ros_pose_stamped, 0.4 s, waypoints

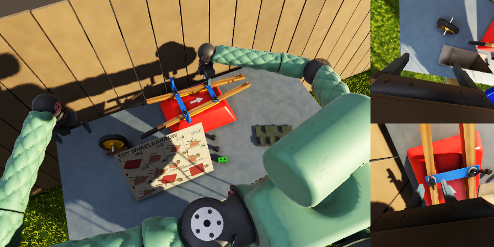R 839 -67 181, 0 0 -100, -100 -2 0, 42. L 628 601 403, 0 0 -100, 0 -100 0, 110. Base. Camera -5 283 1303, 49 -11 -87, -35 -93 -8
right_pose: {position: {x: 0.8387, y: -0.0672, z: 0.1815}, orientation: {x: -0.713, y: 0.701, z: -0.002, w: 0.000}}
right_gripper: {position: 0.0416}
left_pose: {position: {x: 0.6281, y: 0.6014, z: 0.4032}, orientation: {x: -1.000, y: 0.000, z: 0.001, w: 0.000}}
left_gripper: {position: 0.1100}
base: {forward: 0.0000, left: 0.0000, turn_left: 0.000}

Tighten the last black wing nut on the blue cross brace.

right_pose: {position: {x: 0.8382, y: -0.0673, z: 0.1822}, orientation: {x: -0.952, y: 0.305, z: 0.000, w: 0.001}}
left_pose: {position: {x: 0.6279, y: 0.6015, z: 0.4033}, orientation: {x: -1.000, y: 0.000, z: 0.001, w: 0.000}}
base: {forward: -0.0005, left: 0.0003, turn_left: 0.000}
